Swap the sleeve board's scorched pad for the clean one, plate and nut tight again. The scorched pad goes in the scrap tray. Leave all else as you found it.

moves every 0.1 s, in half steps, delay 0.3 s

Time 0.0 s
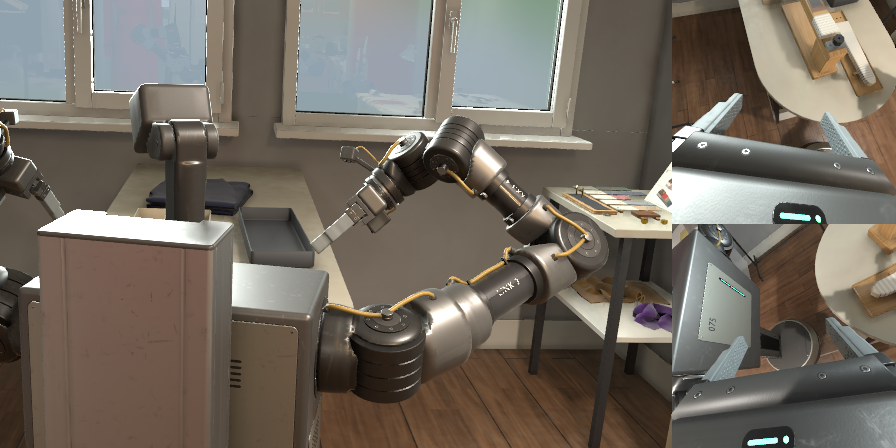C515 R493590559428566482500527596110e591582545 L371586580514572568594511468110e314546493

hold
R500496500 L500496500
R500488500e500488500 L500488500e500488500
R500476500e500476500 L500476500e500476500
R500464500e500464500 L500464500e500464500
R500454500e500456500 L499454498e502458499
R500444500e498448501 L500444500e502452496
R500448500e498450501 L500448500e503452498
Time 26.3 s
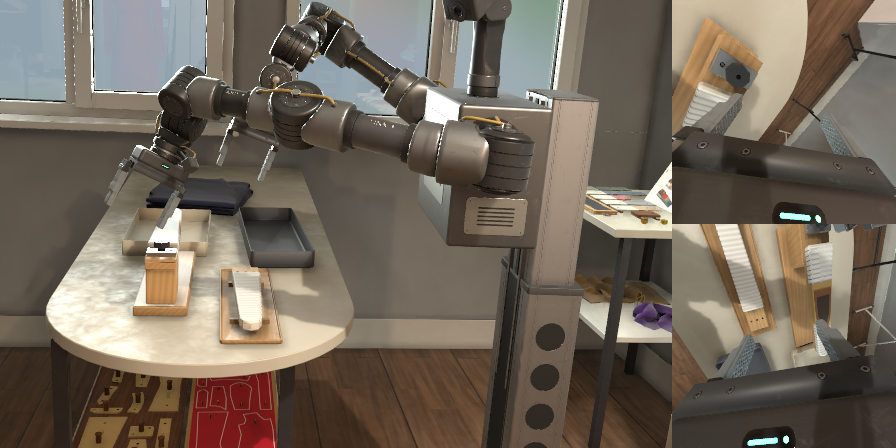C515 R449586682468594489407466484086e488507746 L403602634460587471438451439110e483545620

L488446484506432529500e503492510
L491446489509448518500e503490505
L498452492512456512500
L505464497513460506500
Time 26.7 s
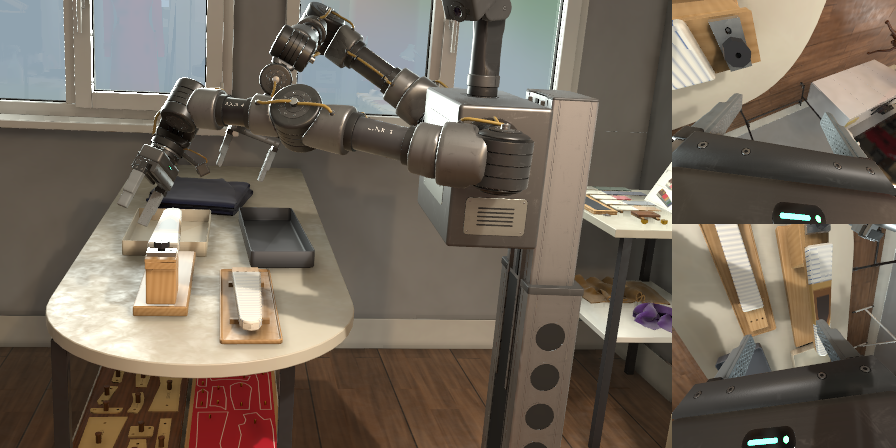C515 R449586682468594489407466484086e488507746 L402597629467581451502449414110e483545622

L509478499515462505500
L513492502518464503500
L512502504520464502500
L513512506520466502500
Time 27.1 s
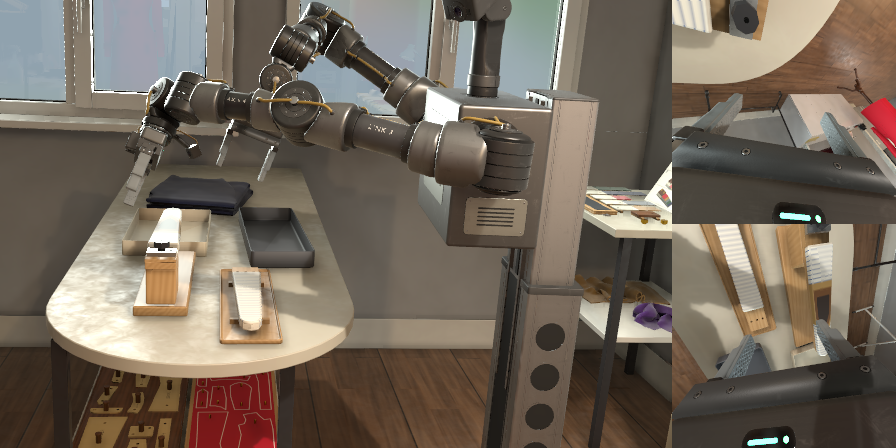C515 R449586682468594489407466484086e488507746 L402588627477583449532457416110e484544623

L514518508520466502500e501520506
L514518508520468502500e501520506
L516518511522470501500e500520504
L518520510522472501500e500520504
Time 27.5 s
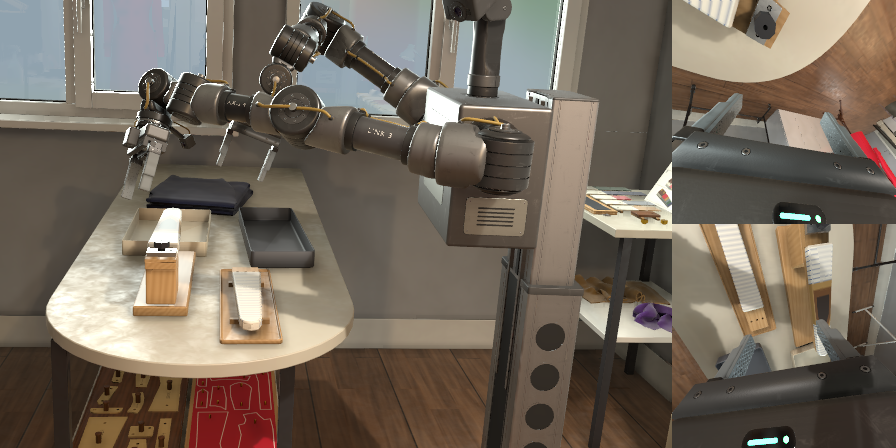C515 R449586682468594489407466484086e488506746 L405589628487589456552469421110e484547623

L518518510522474501500
L519520512521474499500
L518518515521476499500
L515516514519478500500e502508503
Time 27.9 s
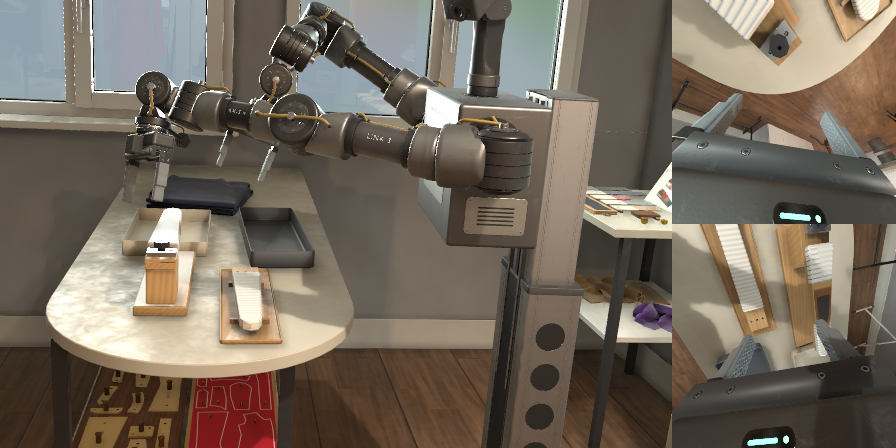C515 R449586682468594489407466484086e488506746 L408593630494595469568481429110e484551624

L515516514519480500500e502510503
L515512514516480500500
L514512515516482500500
L512510512513484499500
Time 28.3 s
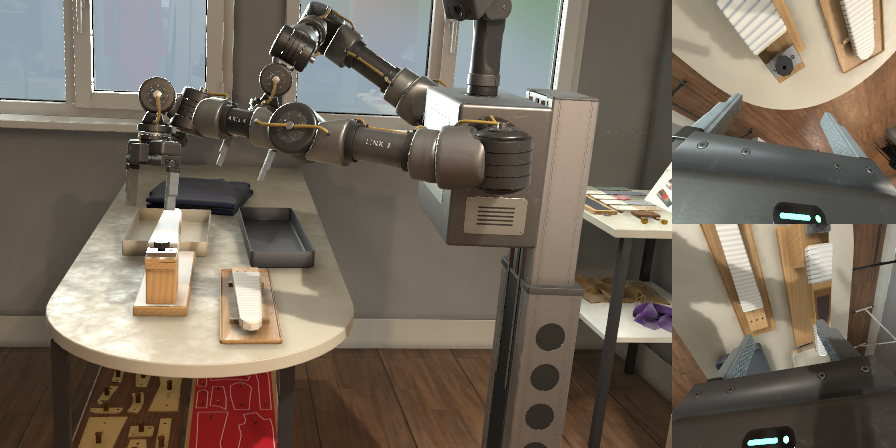C515 R449586682468594489407466484086e488507746 L411597633498598482579490439110e484553624

L509510511513488499500
L509508511512488500500
L508508509510490501500
L507506508507492500500
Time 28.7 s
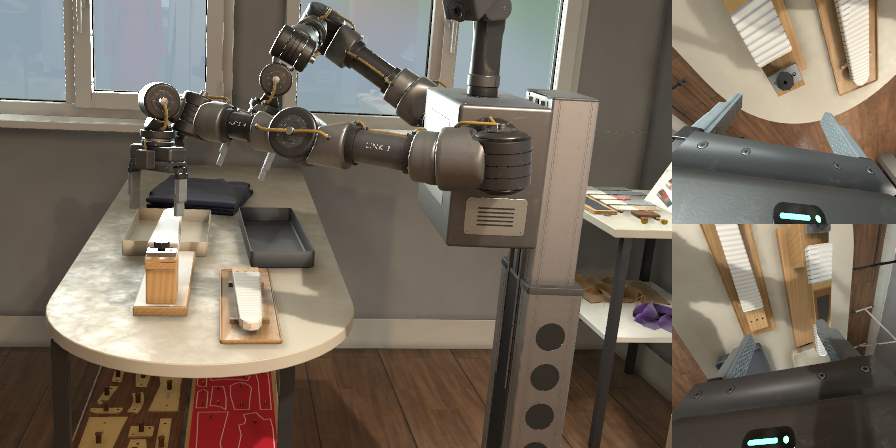C515 R449586682468594489407466484086e488507746 L414599636500600492586496448110e484556624

L503504505504494500500e504496502
L502502503504496500500
L502500503
hold
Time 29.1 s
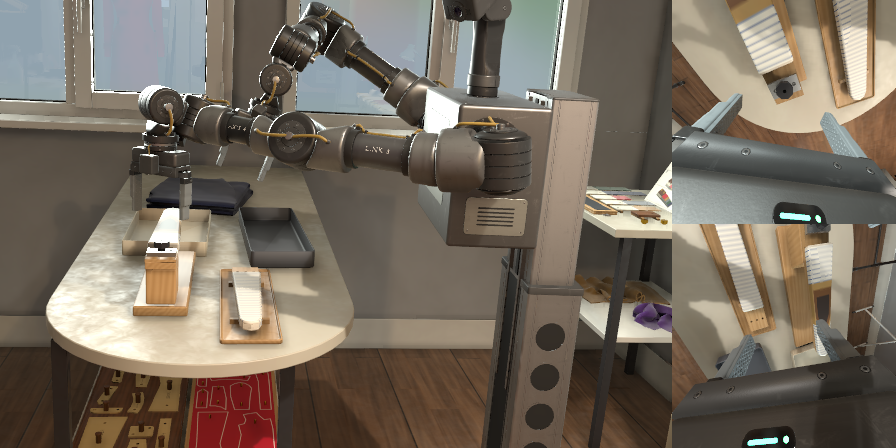C515 R449586682468594489407466484086e488507746 L415600638500600498588499453110e484557624

hold
hold
B502500500
B512500499
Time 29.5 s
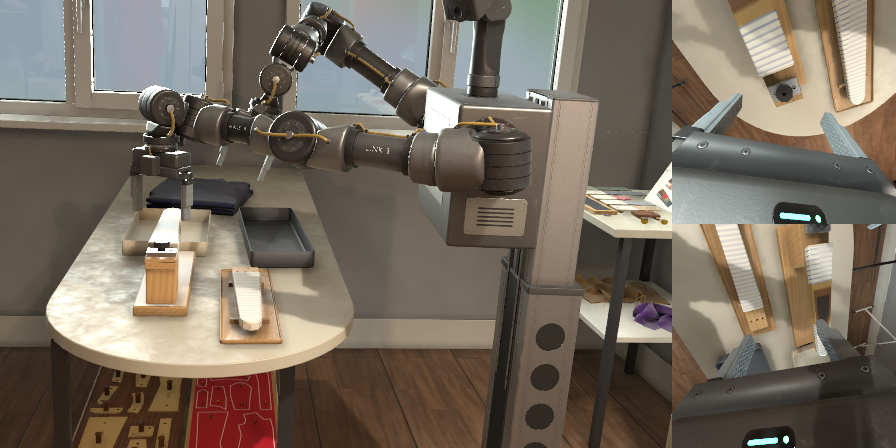C515 R449586682468594489407466484086e488507746 L415601638500600500589500455110e484557625

B525500497
B532500496
B527500496
B514500497
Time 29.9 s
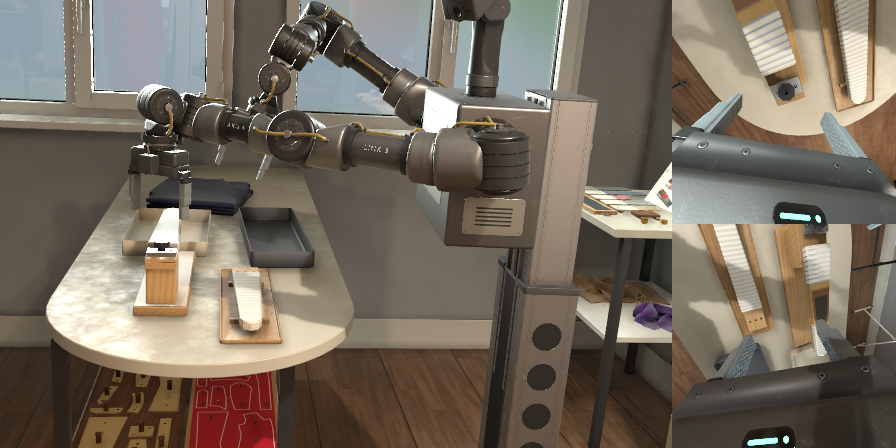C515 R446585682467594489407466484086e483507746 L411599638499600500589501455110e479557624

hold
hold
L522488498
hold
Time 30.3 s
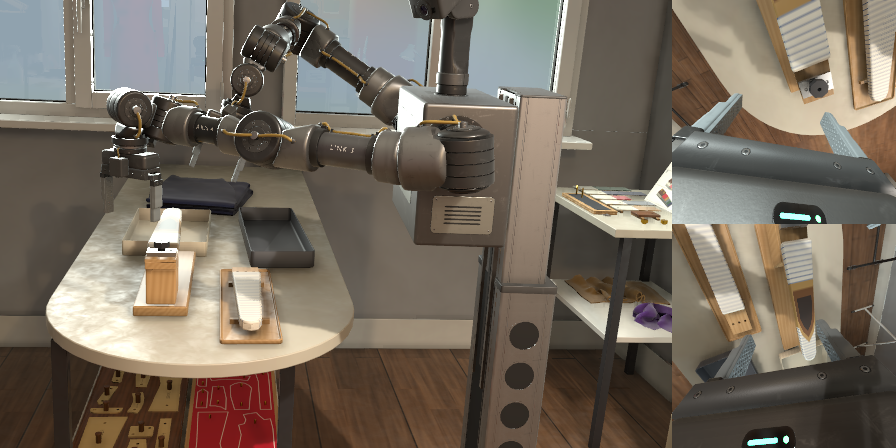C515 R434587683469594490407467485086e477506747 L400602640501600500589499454110e471557625

hold
hold
hold
hold
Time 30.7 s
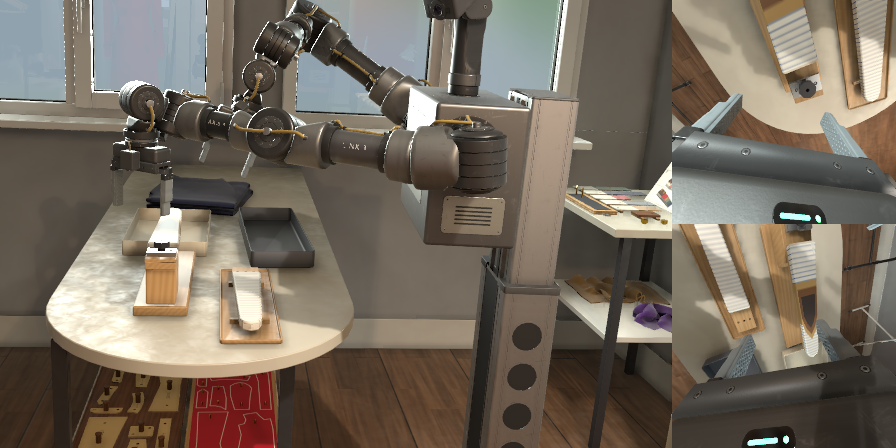C515 R438585683467594490407466485086e477507747 L404600639500600500589500454110e471557625

hold
hold
R496502500
R496492500e500490500 L497492499e500490500
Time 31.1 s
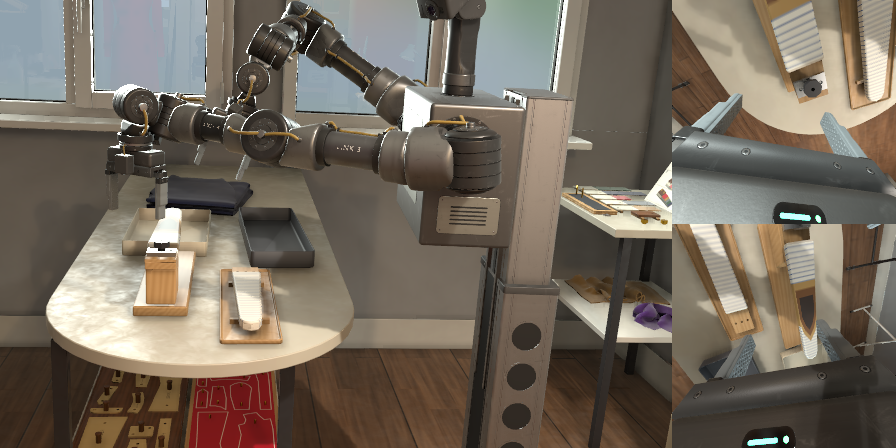C515 R438585683467594490407466485086e477507747 L403600639500600500589500454110e471557625

R500472500e500474500 L500472500e500474500
R504456500e500460500 L503456501e500458500
R504456500e500456500 L504456500e500456500
R502468499e499466498 L502466499e500466500
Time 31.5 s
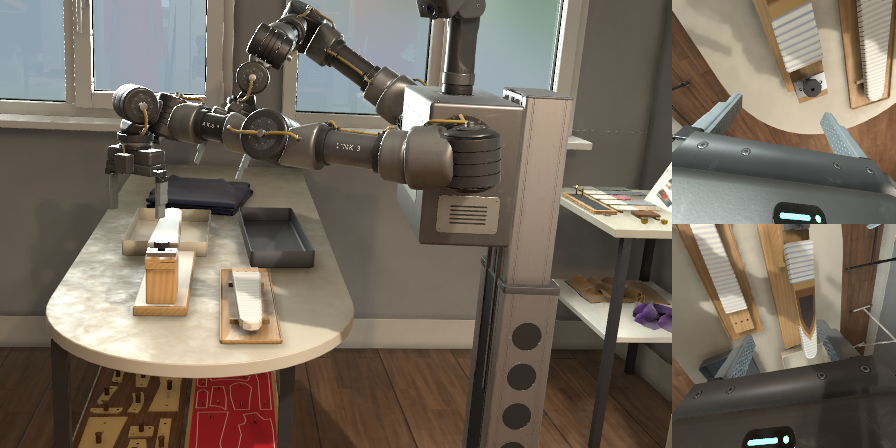C515 R437584683468594490407466485086e477504747 L402598639500600500589500454110e471554625

R497484499e499482498
hold
hold
hold
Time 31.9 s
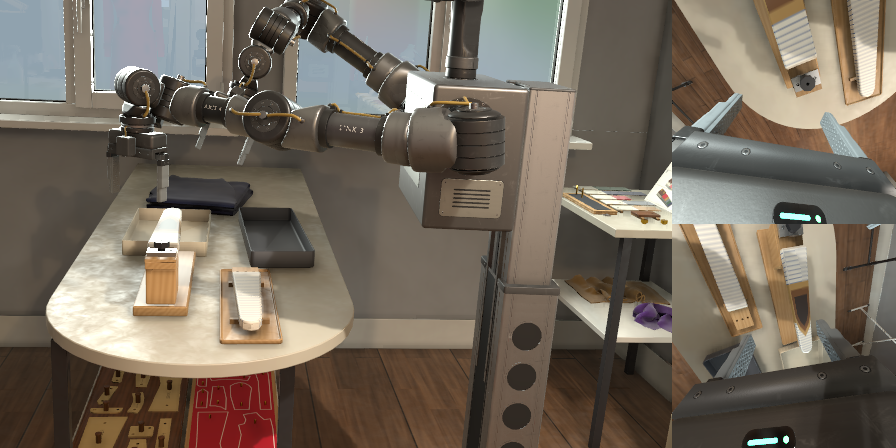C515 R437577683467594490407466485086e477498747 L403591639500600500589500454110e471548625

hold
hold
L498500501500502500500
L499500503503504501500
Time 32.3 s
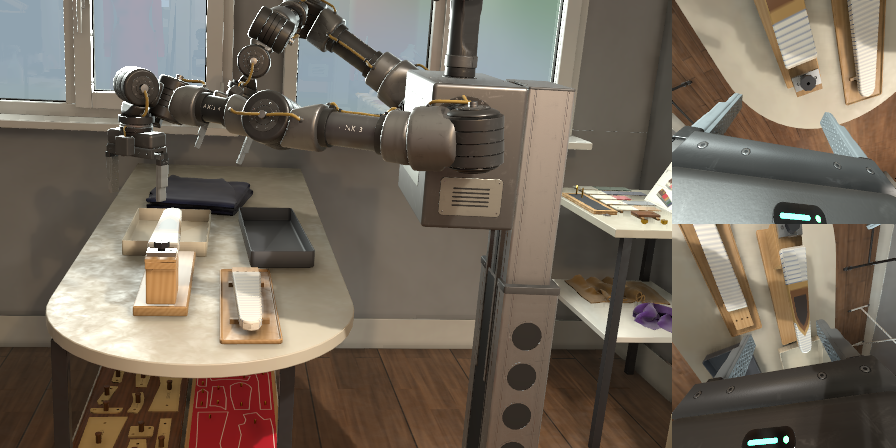C515 R437577683467594490407466485086e477498747 L403592639500600500589500454110e471548625

L499502505504508500500
L499502505505510501500
L497502507505514501500e497502499
L495504508508518502500
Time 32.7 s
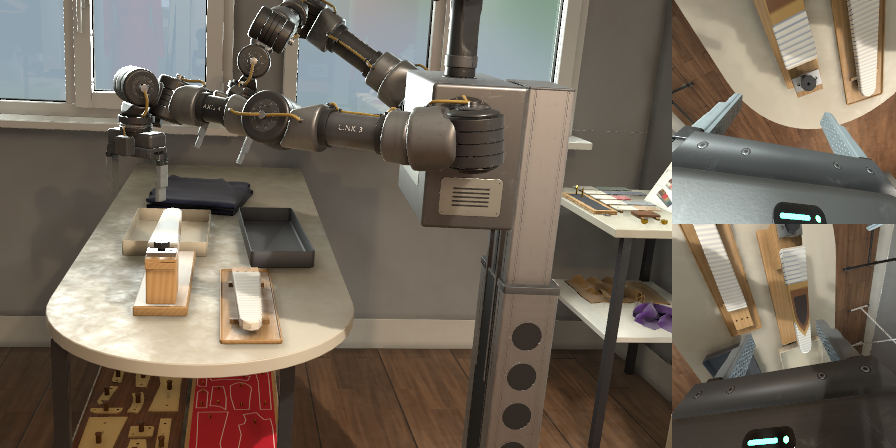C515 R437577683468594490407466485086e477498747 L403592640500600502588501452110e471548625

L495504510511520503500e498504497
L493506511512522504500e496502498
L494506513512526504500
L494506513515530505500
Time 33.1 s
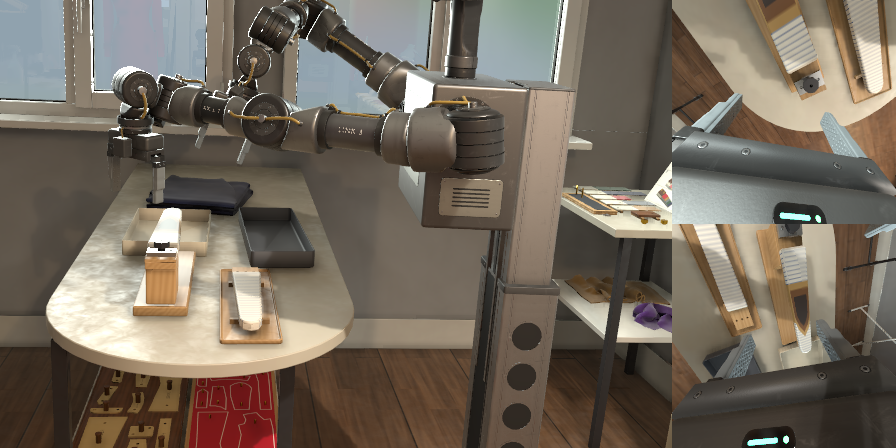C515 R437577683467594490407466485086e477498747 L402592641499600507581505442110e471549624

L491504512516530507500e499510494
L488506512517532509500e500508496
L487506513518534510500e499512494
L486506511520536514500e499518494
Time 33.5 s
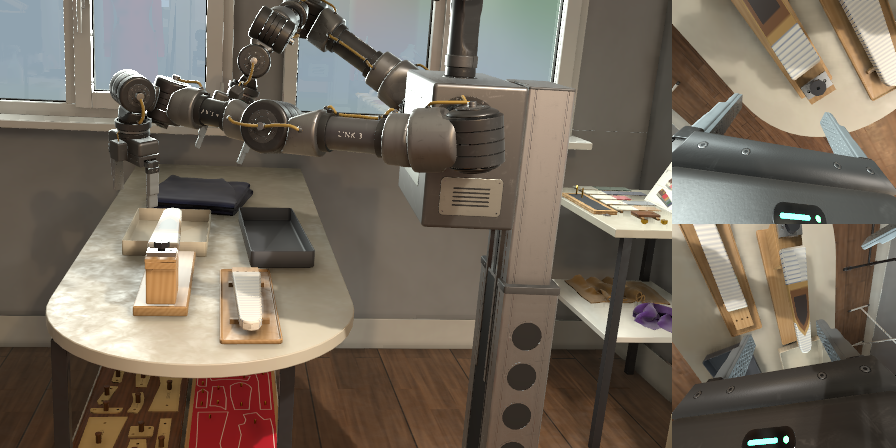C515 R437577683467594490407466485086e477498747 L400594644498598517568514428110e471551623

L485506509519536516500e499516494
L483506506521536520500e499518494
L481506504521538523500e499520491
L481506500519538524500e498516492
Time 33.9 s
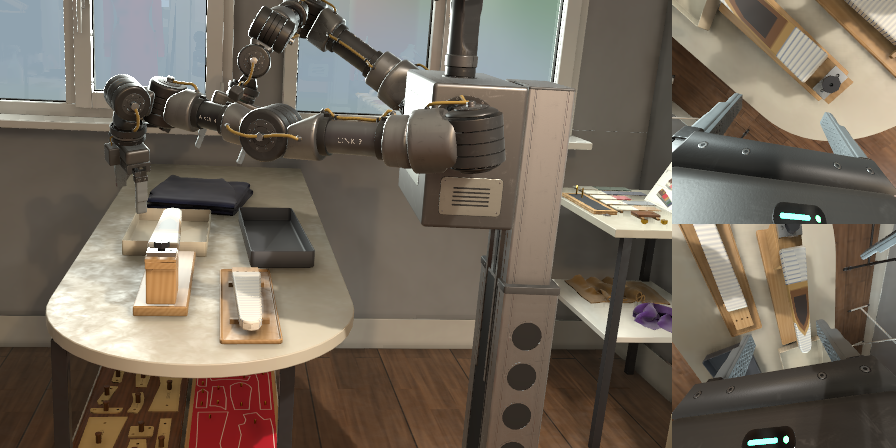C515 R437577683467594490407466485086e477497747 L397595646495595530548529417110e470554621

L482502497515538526500e498514492
L482496494511540531500e500518493
L486488492506542534500e501514495
L489482490500544535500e501508497
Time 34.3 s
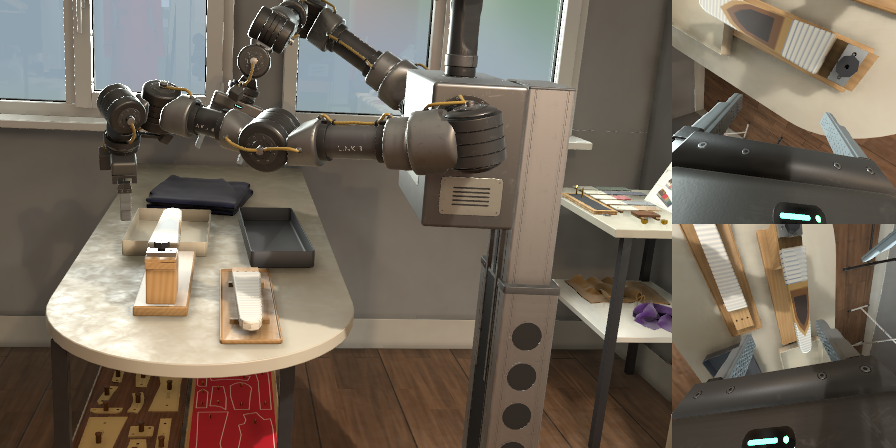C515 R437577683468594490407466485086e477498747 L394596646490589545519546413110e470557620

L492474491496544535500e499500498
L494470494492546537500e499500503
L495466496489550539500e502502499
L498464497487552540500e502500499
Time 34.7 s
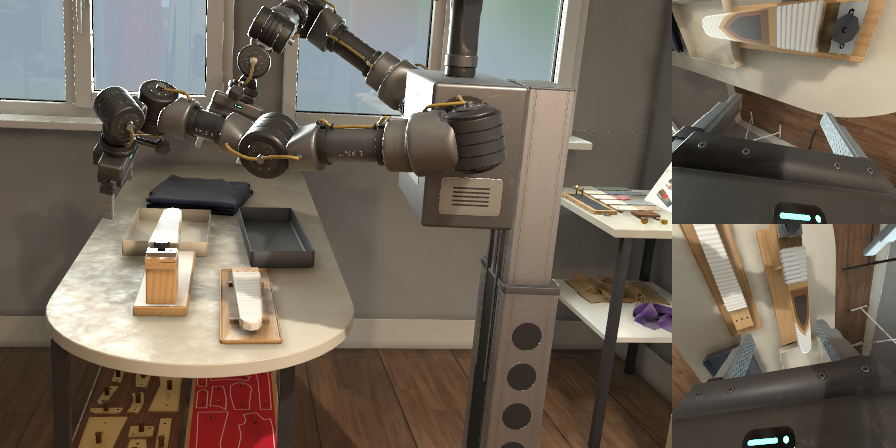C515 R437577683468594490407466485086e477497747 L391593645484585550482547414110e470559619

L501462497487554540500e500500500
L500460500486556543500e499498503
L501460502485556544500e499496503
L503458505483556545500e501498502
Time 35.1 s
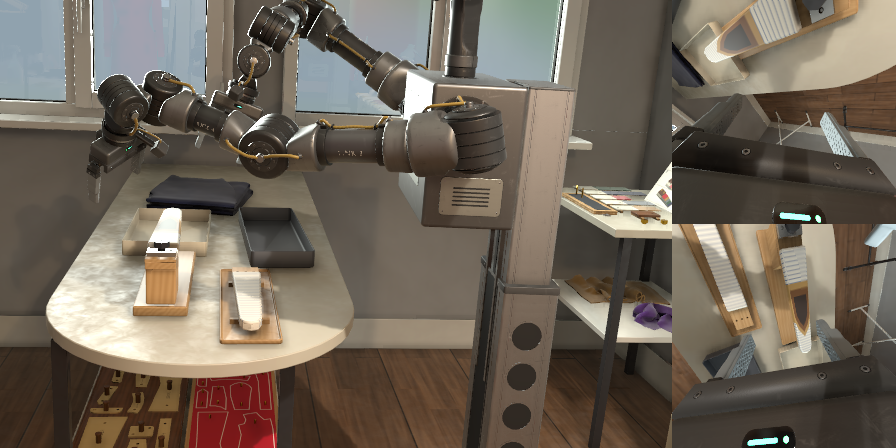C515 R437577683467594490407466485086e477497747 L391586644478584550441530425110e470559619

L504458507483558545500e502500499
L505458509481560546500e502500499
L505458509481560549500e502498499
L506456510479562550500e499496503
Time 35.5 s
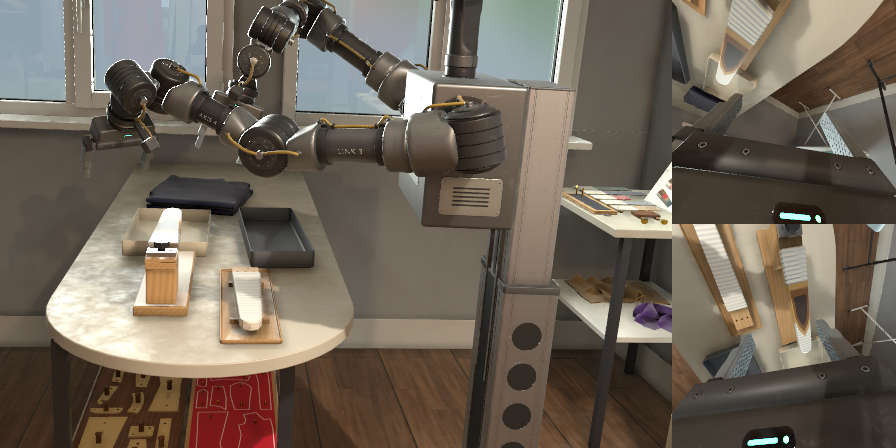C515 R437577683467594490407466485086e477497747 L391577645472581551412499452110e470559620

L509454511476562554500e500500500
L509452507470566558500e500508496
L498452480457562564500
L483462445446538558500e498548466
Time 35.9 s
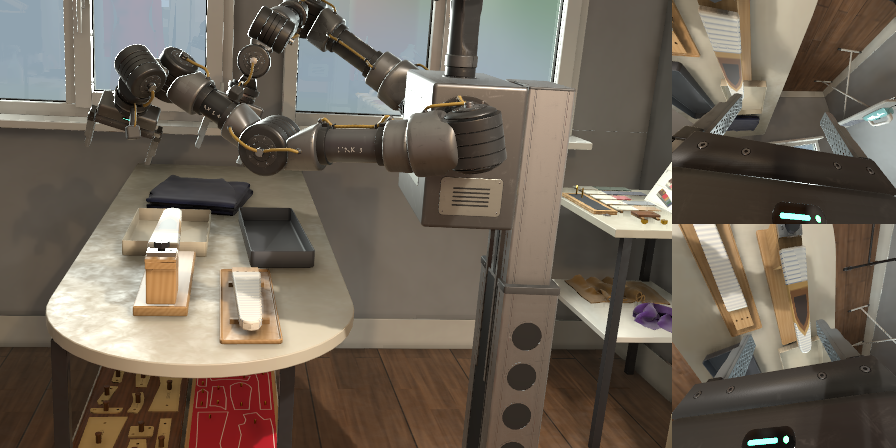C515 R437577683468594490407466485086e477497747 L392569647465578552407463495110e470559620

L476472421447508548500e500568453
L481478425455490538500e505574450
L490478441463486539500e508574448
L501474460465486542500e511572449
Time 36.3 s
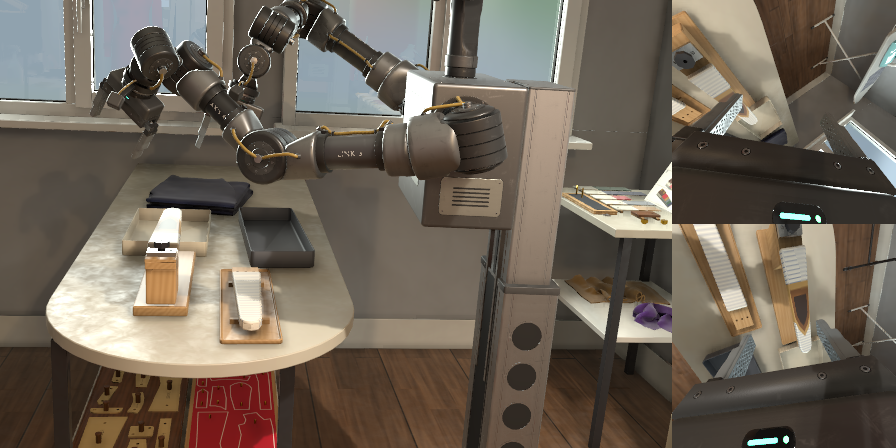C515 R437577683467594490407466485086e477497747 L390561638448577537431437536110e470567614

L512468477470488546500e514570442
L512454493477486551500e512554439
R502500499 L505444504490484553500e504530432
L497438514502482550500e496502432
